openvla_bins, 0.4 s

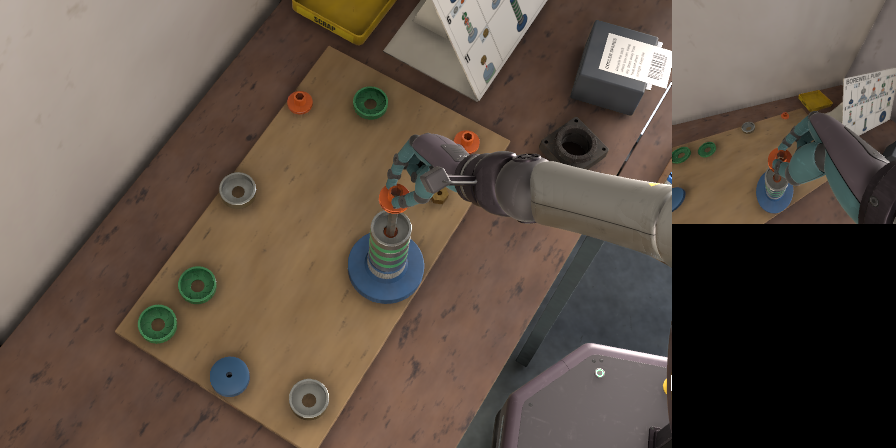R 81 -46 1360, -49 46 74, -24 -89 40, 5, tips 15 31 124, 16 58 125, 7 45 62, -10 43 56, -22 42 51. Camera 1500, 1 -42 -91

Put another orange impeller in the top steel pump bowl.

127 134 140 128 128 128 0 128 128 128 128 128 128 128 128 128 128 128 128 128 128 128
